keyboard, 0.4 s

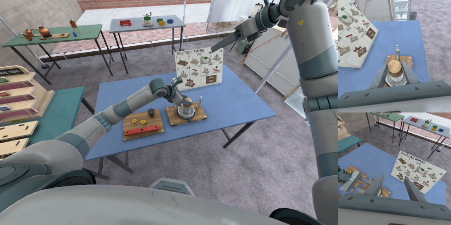R 240 236 578, -45 70 55, 78 0 63, 71. L 117 517 490, 64 68 35, 48 0 -88, 51. Base. Camera 662, 0 79 61, 100 0 0

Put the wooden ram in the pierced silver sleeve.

L> f14 x6
